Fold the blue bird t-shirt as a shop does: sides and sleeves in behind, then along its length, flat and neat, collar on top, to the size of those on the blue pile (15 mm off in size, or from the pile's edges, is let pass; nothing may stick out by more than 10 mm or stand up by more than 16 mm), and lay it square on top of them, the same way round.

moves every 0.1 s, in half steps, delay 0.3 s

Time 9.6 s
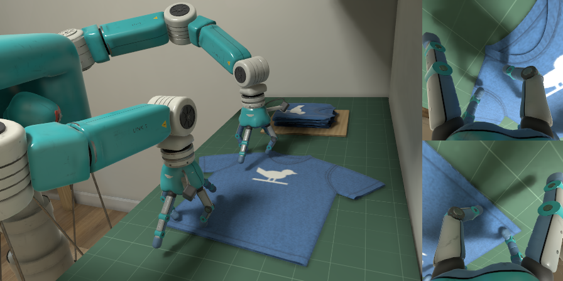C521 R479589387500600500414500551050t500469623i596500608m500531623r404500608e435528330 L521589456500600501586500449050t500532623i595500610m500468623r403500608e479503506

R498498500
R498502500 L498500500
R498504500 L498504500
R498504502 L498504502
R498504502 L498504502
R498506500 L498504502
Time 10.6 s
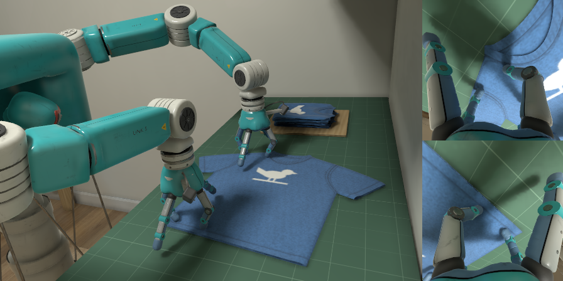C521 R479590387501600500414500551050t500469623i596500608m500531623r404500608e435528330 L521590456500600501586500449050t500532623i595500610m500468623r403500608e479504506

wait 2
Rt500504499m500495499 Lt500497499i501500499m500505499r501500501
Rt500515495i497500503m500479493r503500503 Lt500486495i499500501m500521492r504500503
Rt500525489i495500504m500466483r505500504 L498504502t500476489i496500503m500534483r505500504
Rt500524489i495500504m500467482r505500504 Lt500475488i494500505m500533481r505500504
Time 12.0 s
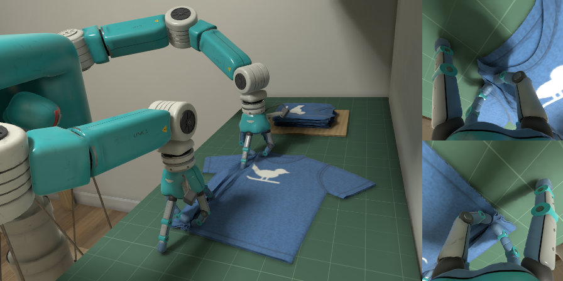C521 R479591387501600500414500551005t500488619i586500616m500507616r414500616e435529330 L521592456501600500586500449007t500511618i586500617m500490618r413500616e479505505

Rt500488502i511500493m500518505r489500493 Lt500514503i510500492m500485503r491500493
R498506500t500484503i511500492m500521505r489500492 Lt500518504i510500493m500483503r491500493
R498504500t500482504i509500493m500522505r491500493 L498504502t500518504m500481504r492500494
Rt500484504i506500495m500521505 Lt500517504m500482504r493500495
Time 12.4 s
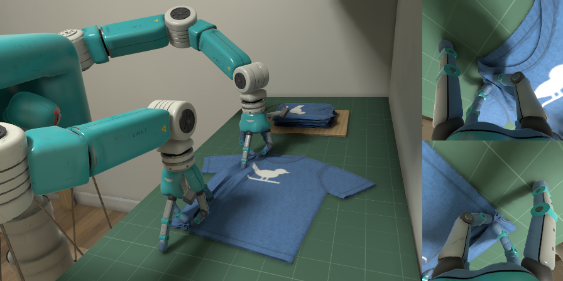C521 R479590387501600500414501551006t500489620i585500617m500508618r415500617e435529330 L521592456501600500586499449007t500510619i584500618m500489620r415500617e479505505

Rt500487503m500520505 Lt500515503i504500496m500484503
R500506498t500488503m500518504 Lt500512503i504500496m500487503
R500504498t500499501m500502502 L500506502t500500501i503500497m500500501
Rt500514496i496500503m500481494r503500502 Lt500485495i499500501m500521492r501500501
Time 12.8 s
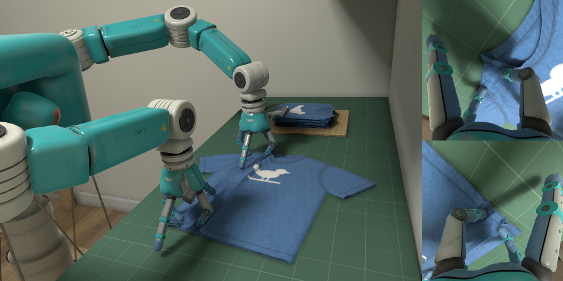C521 R479590388501600500414500551034t500476621i595500609m500522621r405500609e435529330 L521591456501600500586499449036t500525622i593500612m500476621r404500609e479505505

Rt500527487i495500504m500464481r505500504 Lt500473486i496500503m500536478r503500503
Rt500532480i495500504m500459469r505500504 L497504503t500470481i495500504m500539470r506500505
Rt500522486i495500504m500471478r505500504 Lt500480488i495500504m500526481r507500505
Rt500510496i495500504m500487493r505500504 L498498502t500490496i495500504m500513494r506500505
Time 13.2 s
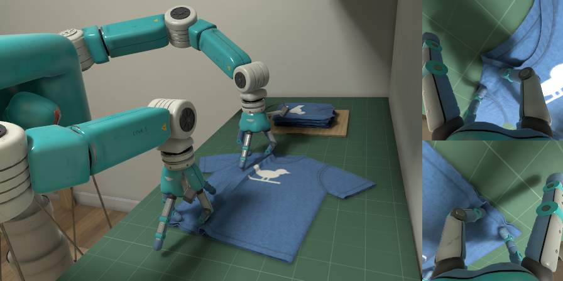C521 R479590387501600500414500551028t500479621i595500610m500520620r406500610e435529330 L521592456501600500586500449024t500520620i595500610m500482619r405500610e479505505

R498500500t500504500i495500504m500493499r506500504 L498502500t500495500i494500504m500507499r505500504
R498504500t500500502i494500504m500499502r506500504 L498504500t500498501i494500504m500502502r506500504
R498504500t500501502i494500504m500501504r506500504 L498506502t500498502i494500504m500500504r504500503
R498506500t500501503i494500504m500503505r506500503 Lt500499502i494500503m500498504
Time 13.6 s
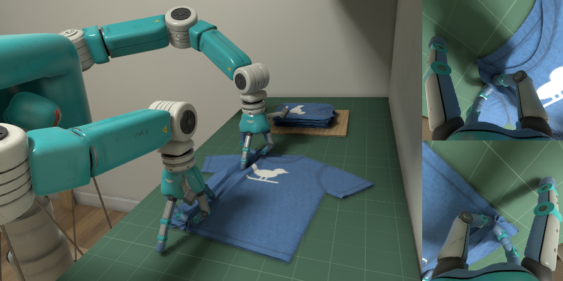C521 R479591387500600500414500551000t500491617i589500614m500505614r411500614e435529330 L521593456500600500586500449000t500510617i589500614m500496614r412500615e479505505

Rt500500503i494500503m500503504r506500503 Lt500500503i494500503m500498504r501500500
R498506500i497500501m500502503 L498508502502500502500r499500499
R498506502t500499502i500500499r501500501 Lt500500502i499500501m500498503r497500498
Rt500495502i508500495m500506503r494500497 L496508501t500505502i506500497m500494503r494500496
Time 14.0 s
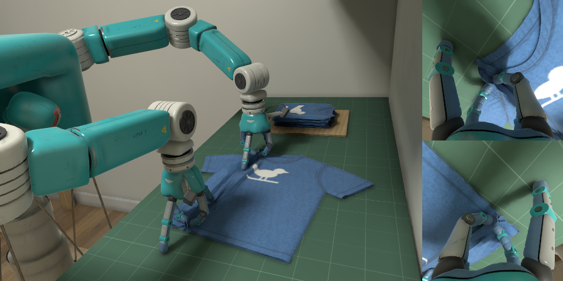C521 R479591387501600500414501551002t500491618i584500618m500506618r416500618e435529330 L521592456501600500586499449001t500509619i583500618m500495617r415500618e479505505

R498506502t500489503i511500493m500512503r488500492 L496506501t500511503i511500493m500488503r488500491
R498504500t500486504i514500490m500514504r487500491 L498506502t500513503i513500491m500486503r491500493
Rt500486504m500515504r489500492 Lt500514504i512500491m500485504
Rt500486504i506500496m500515504 Lt500514504m500485504r497500497
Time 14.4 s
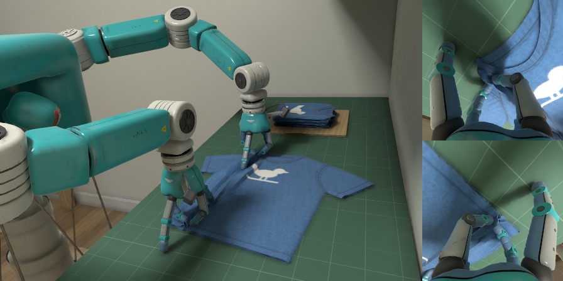C521 R479591387501600500414501551002t500492619i584500617m500507619r416500618e435529330 L521592456500600500586500449002t500508620i582500619m500493620r413500616e479505505

Rt500488504i503500498m500514504 L498506502t500513504m500486504r497500497
R500506500t500489504m500513504 L498506502t500511504m500487504
Rt500499501m500500501 Lt500501501m500501500r497500498
R498506500t500513494i498500502m500480490r502500501 L500506502t500485494i497500503m500521490r499500499
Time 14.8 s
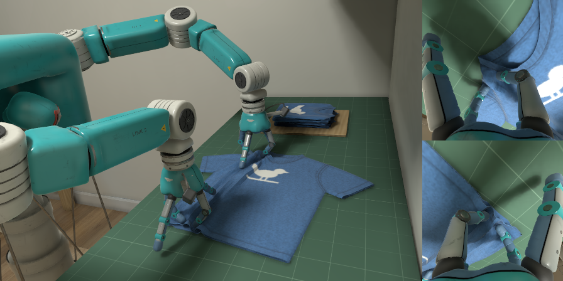C521 R479590388501600500414501551023t500482621i596500609m500517621r404500609e435529330 L521592456500600500586500449022t500518621i595500609m500482621r406500611e479505505

R498504500t500525485i495500504m500466476r504500503 Lt500474485i495500504m500536475r502500502
Rt500527481i494500505m500464469r506500505 Lt500471479m500538467r505500504
R498500500t500519487i494500505m500476480r505500504 Lt500481486i495500504m500526478r505500504
Rt500516489i495500504m500477482r504500503 L498498502t500483489i495500504m500524482r505500504
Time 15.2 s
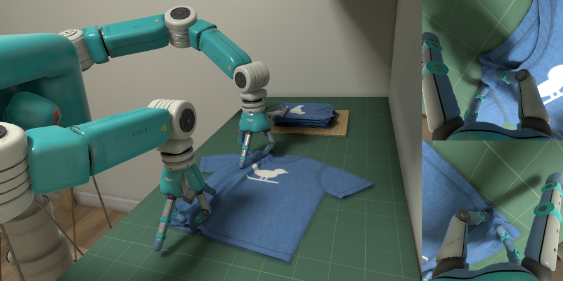C521 R479590387501600500414500551011t500486619i596500609m500511618r406500610e435529330 L521592456500600500586500449012t500514619i595500610m500488618r406500610e479505505

R500502500t500515490i495500504m500478484r503500502 L498502502t500484490i494500504m500522483r505500504
R500504500t500515491i495500503m500480486 L498504502t500484490i494500504m500521484r506500504
Rt500512494i496500503m500485491r502500501 L498506502t500487493i494500504m500516490r504500503
Rt500508498m500491497 Lt500492497i494500503m500510496r503500502
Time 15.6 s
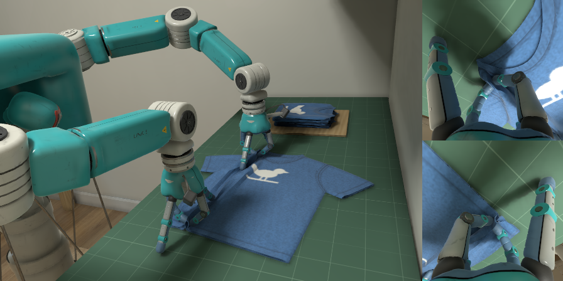C521 R479591387500600500414500551000t500492618i589500615m500505615r413500616e435529330 L521592456500600501586500449000t500509618i589500614m500495616r411500614e479505505

Rt500507497m500493498r498500499 Li497500502m500508497r501500500
Rt500503499i504500497m500499501r496500497 Lt500497500i504500497m500502501r496500497
Rt500496503i508500494m500510507r484500487 Lt500500502i515500490m500494504r489500491
R498506500t500495504m500511508 L498506502t500497501i510500493m500500501r493500495
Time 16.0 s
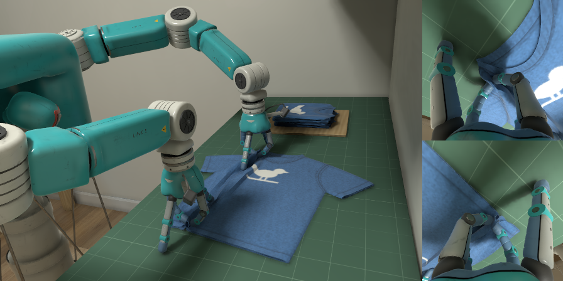C521 R479591387501600500414501551000t500491619i585500617m500505616r417500619e435529330 L521592456500600500586500449000t500509619i583500618m500495617r414500617e479505505

R498504500t500504500i509500493m500497499r490500492 Lt500492496i503500498m500510494r500500499
Rt500514492i503500497m500481487r498500498 Lt500484490i498500502m500522484r505500504
R498506500t500522485i498500501m500472476r503500502 L497506503t500483488i497500502m500524481
R498504502t500518488i495500504m500475480r505500504 Lt500484489i498500501m500524482r506500504
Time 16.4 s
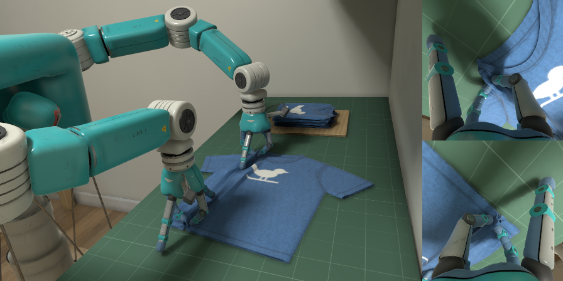C521 R479590387501600500414501551003t500492620i591500613m500508620r408500612e435529330 L521592456500600500586500449001t500507620i592500612m500492620r408500612e479505505

Rt500523481i496500503m500468469r504500503 Lt500478482m500531471r506500504
Rt500524479i497500502m500466466r502500502 Lt500476479i499500500m500533467r505500503
Rt500525479m500466465r502500501 Lm500534466r505500503
Lt500476479
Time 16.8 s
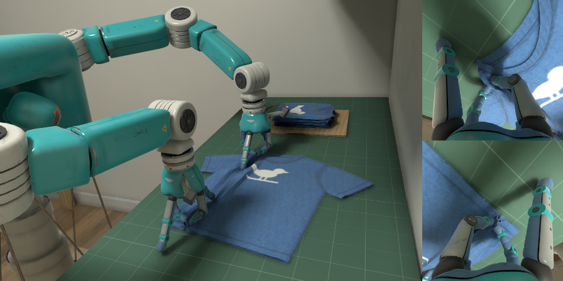C521 R479590387501600500414500551000t500495620i588500616m500508620r412500616e435529330 L521592456500600500586500449000t500505620i585500618m500492620r414500617e479505505

Ri501500499r501500501 Lr504500502
Rr504500502 Lr504500502
Ri502500499
Rr502500501 Lr504500502
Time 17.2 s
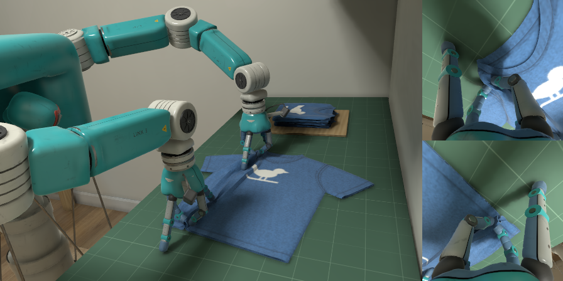C521 R479590387501600500414500551000t500495619i583500619m500508620r415500617e435529330 L521592456500600500586500449000t500505619i581500620m500492620r418500619e479505505

Rr503500502
Rr504500502 Lr504500502
Rr503500502 Lr504500502
Rr502500501
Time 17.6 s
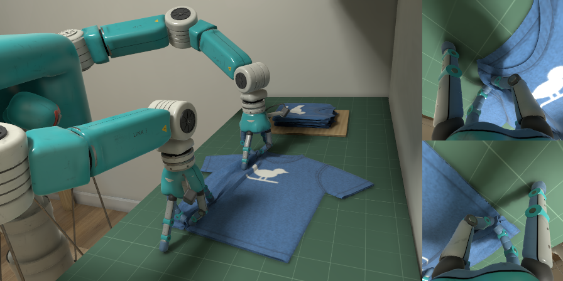C521 R479590387501600500414500551000t500495619i583500619m500508620r418500619e435529330 L521592456500600500586500449000t500505619i581500620m500492620r419500619e479505505

Rr502500501
Rr501500500 Lr504500502
Rr502500501
R498502500 L498502502
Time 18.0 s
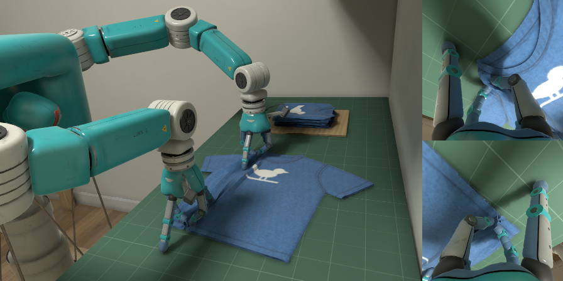C521 R479590387501600500414500551000t500495619i584500618m500508620r419500620e435529330 L521592456500600500586500449000t500505619i581500620m500492620r419500619e479505505

R498496500r503500502 L498498502
R498490500r503500501 L498492502r504500502
R500484500r502500501 L500486502r504500502
R500480500 L500480500r504500502
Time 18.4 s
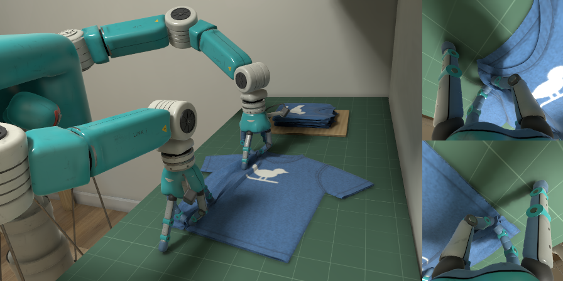C521 R479590387500600500414500551000t500495620i584500618m500508620r420500620e435529330 L521592456500600500586500449000t500505619i581500620m500492620r420500620e479505505

R500478500r502500501 L500476498
R500478498 L500476498
R500476498r501500500 L500476498
R502474498r501500500 L500476500
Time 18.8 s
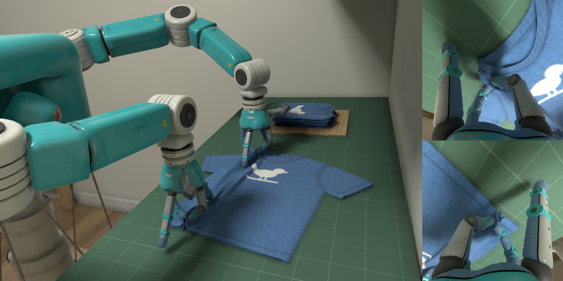C521 R479587387500600500414500551000t500495620i584500618m500508620r422500621e435528330 L521589456500600501586501449000t500505619i581500620m500492620r424500622e479504506

R502474498r501500500 L500474500
R500476500500502502500 L500474500
R500476500 L500474498
R500476500 L500476500
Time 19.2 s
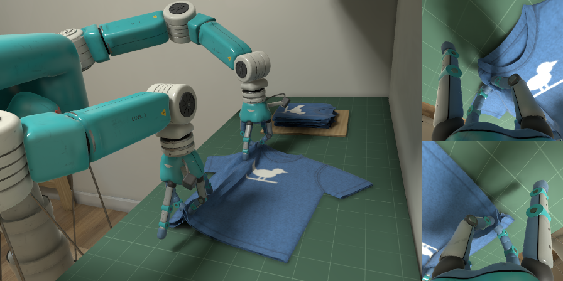C521 R480582387500600500414500551000t500495620i584500618m500508620r424500622e435525330 L522584456500600501586501449000t500505619i581500620m500492620r424500622e478502506

R500476498 L500476500
R500478498 L500478498
R500480500 L500478498
R500482500 L500480500
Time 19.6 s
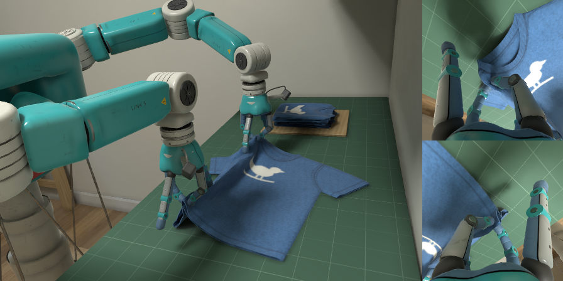C521 R480578387499600500414500552000t500495620i584500618m500508620r425500622e436523330 L522579456500600501586501449000t500505619i581500620m500492620r424500622e478499506

R500482500 L498484500
R500486500 L498488500
hold
hold
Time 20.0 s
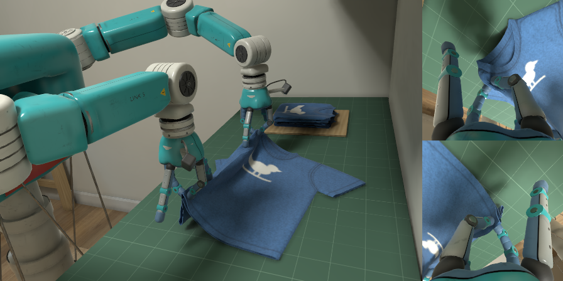C521 R480574386499600500414499552000t500495620i584500618m500508620r425500622e436521330 L523576455500600501586501449000t500505619i581500620m500492620r424500622e478497507

hold
hold
R500492500 L500492500
R500486498 L502484498
R502480498 L503480497
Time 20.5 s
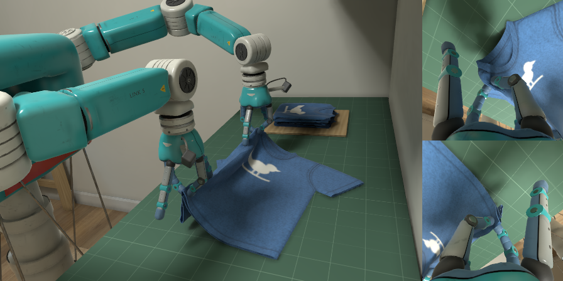C521 R481573386499600500414500552000t500495620i584500618m500508620r425500622e436520330 L523575455500600501586501449000t500505619i581500620m500492620r424500622e477497507

R502478498 L503478497
R502476498 L502478498
R505476497 L502476498
R505474495 L505472497
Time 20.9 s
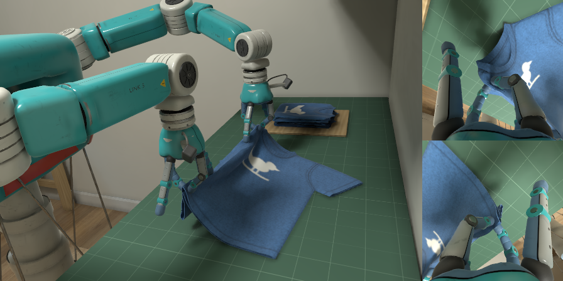C521 R481570386499600500414500551000t500495620i584500618m500508620r425500622e436519330 L523572455500600501586501449000t500505619i581500620m500492620r424500622e477496506

R505472497 L505472497498500500500
R505472497 L505472497
R505472497 L505470497
R505470495 L505470495
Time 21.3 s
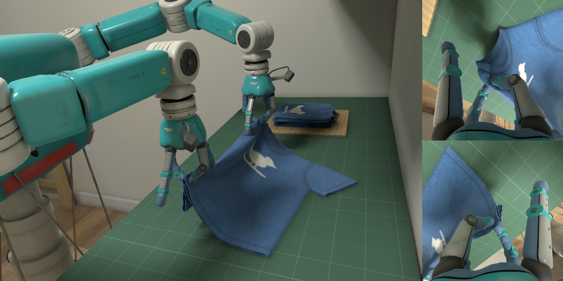C521 R482566385500600500414500552000t500495620i584500618m500508620r425500622e436516330 L524568454500600501586501449000t500505619i581500620m500492620r424500622e477494506

R505470495 L505470497
R505472497 L505472497
R505474497 L505472497
R505474497 L503472497
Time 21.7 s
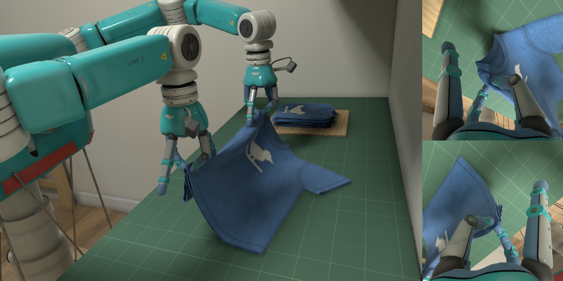C521 R484559384500600500414500551000t500495620i584500618m500508620r425500622e437513330 L526561453500600500586500449000t500505619i581500620m500492620r424500622e477492505

R503474497 L503474497
R502476498498500498500 L503476497
R502478498 L502478498
R502480498 L502480498
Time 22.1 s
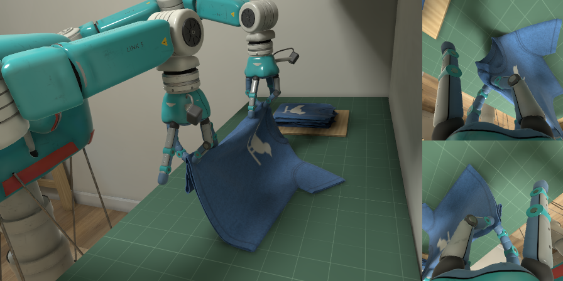C521 R485554384499600500414500551000t500495620i584500618m500508620r425500622e437510331 L527556452500600500586500449000t500505619i581500620m500492620r424500622e477490503

R502484498 L502484498
L500490500
R498496500
hold
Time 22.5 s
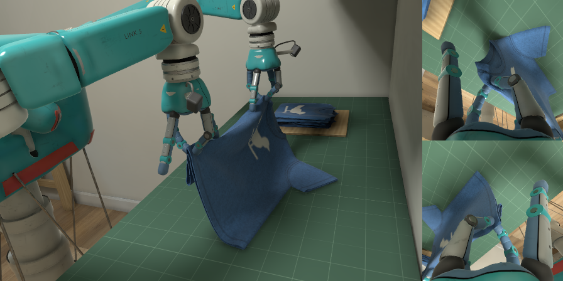C521 R486550383501600499414501551000t500495620i584500618m500508620r425500622e437508331 L528552452500600500586500449000t500505619i581500620m500492620r424500622e476489502

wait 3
L498496500498498500500
Re500494500 L500496500498498498500
R500496500497498493500 L500498500495500493500
R500496500492498488500 L500498500492500488500
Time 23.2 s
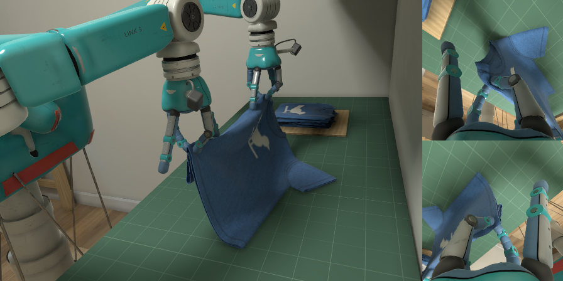C521 R486550383500600499414501551000t500495620i584500618m500508620r425500622e437507331 L528551452500600500586500449000t500505619i581500620m500492620r424500622e476489502

R500498500491500484500 L498498500491500484500e489486528
R500498500490500481500 L500498500490500481500
R500498498488500481500 L500498500488500479500
R500498500486500478500 L502500500488500479500i503500498
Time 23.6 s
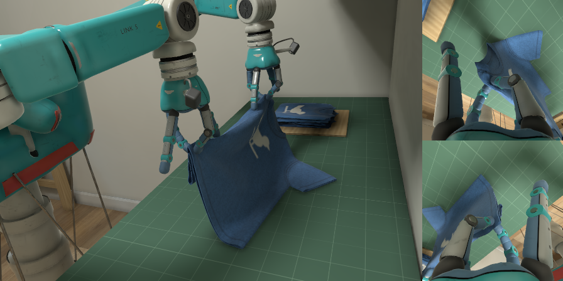C521 R487550383505600497414506551000t500495620i584500618m500508620r425500622e437506331 L529551452505600497586494449000t500505619i581500620m500492620r424500622e476488505

R500498500487500477500 L502500498486500478500
R500498498487500477500 L500500498487500477500
R502498498486500478500 L500500498487500477500
R502498500486500478500t500525478 L502500500487500477500
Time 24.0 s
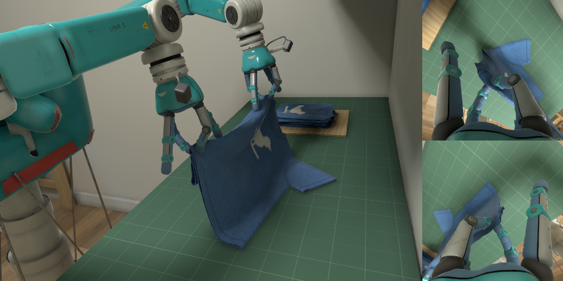C521 R488550382522597487417525549000t500495620i584500618m500508620r425500622e436505329 L530552451522597487583475451000t500505619i581500620m500492619r424500622e473486512

R500500500488500479500 L502500500486500478500
R500500500488500479500 L500500498486500478500
R500498498488500481500 L500500498488500479500
R500498500489498483500 L500500500490500481500
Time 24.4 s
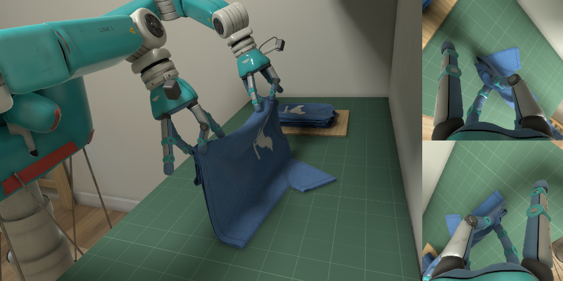C521 R489550382537590477423544546000t500495620i584500618m500508620r425500622e436503329 L531552450538590478577456454000t500505619i581500620m500492619r424500622e470486519

R500500500491498484500 L500500500491500486500
R498498500494500488500 L500498500494500488500
R498496500497500495500
hold
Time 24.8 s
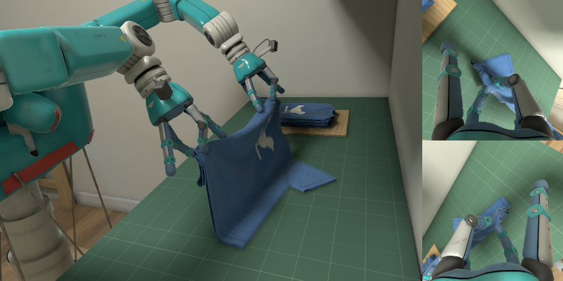C521 R490551381550582471429558541000t500495620i584500618m500508620r425500622e436502330 L532552450551581470570441459000t500505620i581500620m500493619r424500622e468487524

hold
hold
hold
R498506502 L498504502
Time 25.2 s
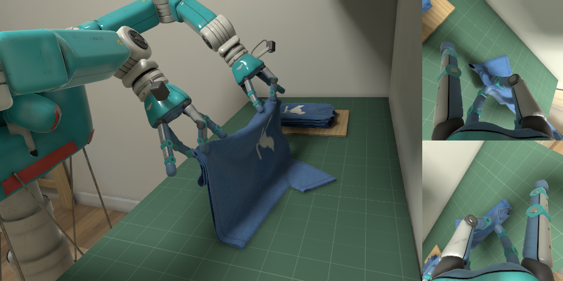C521 R490551381553579469432561540000t500495620i584500618m500508620r425500622e436502330 L532552450553579469568438460000t500505620i582500620m500493619r424500622e468487526

R496514501500502500500 L498514502
R496518501 L496518501
R498518502 L496516501
R495518503498500498500 L496514501e503502497
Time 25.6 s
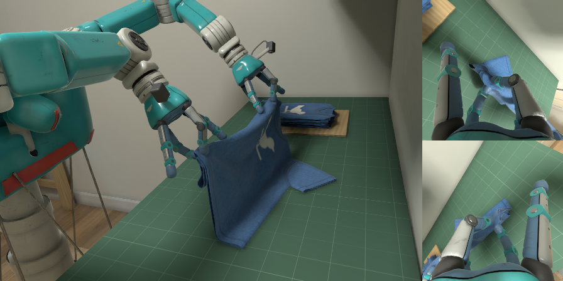C521 R490551381553579469432561540000t500495620i584500618m500508620r425500622e436503330 L532553450553579469568438460000t500505620i582500620m500493619r424500622e468488526

R495516503 L496516501500500502500
R490516506 L491516504
R486516509 L484516509
R481516510 L481516512
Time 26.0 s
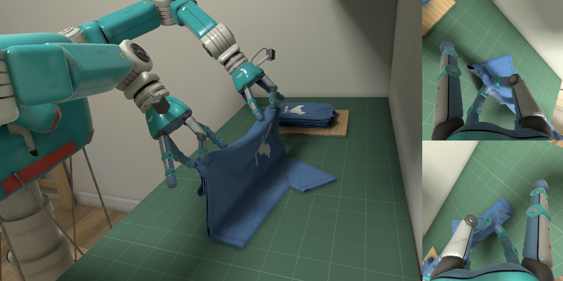C521 R489557381553579468432562540000t500495620i584500618m500508620r425500622e437505331 L531558450553579469568438460000t500505620i582500620m500493619r424500622e469489525

R479516510 L481514510
R481514510 L481514510
R481512510 L481512510
R481510510 L481510510
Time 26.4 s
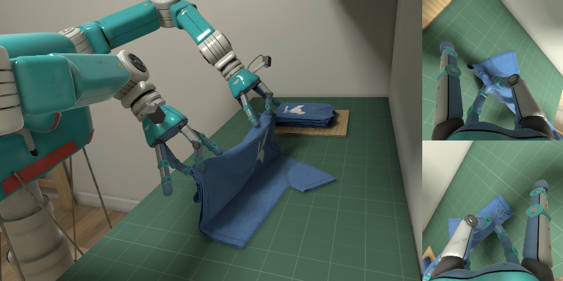C521 R486561383553579468432562540000t500495620i584500618m500508620r425500622e437508332 L528562452553579469568439460000t500505620i582500619m500493619r424500622e468491527

R481510512 L481510510
R481510512 L481512510
R481510510 L483512511
R481512510 L481510510
